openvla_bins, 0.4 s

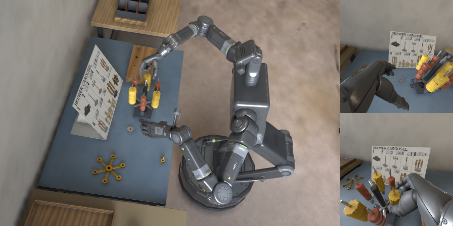R -119 -196 1861, -16 96 25, -99 -15 -3, 31, tips 14 15 124, 15 78 126, 7 44 73, -10 40 62, -21 39 58. L -77 49 1694, -12 -16 98, 99 1 13, 93, tips 15 12 123, 19 -106 124, 4 -86 123, -13 -95 123, -28 -100 105. Base. Camera 1626, 11 -57 -81

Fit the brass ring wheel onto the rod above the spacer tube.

128 128 128 128 128 128 84 128 128 128 128 128 128 128 128 129 128 128 130 128 128 128 128 128 128 128 128 128 191 128 128 128 127 128 128 129 143 103 130 152 90 132 162 90 128 128 128
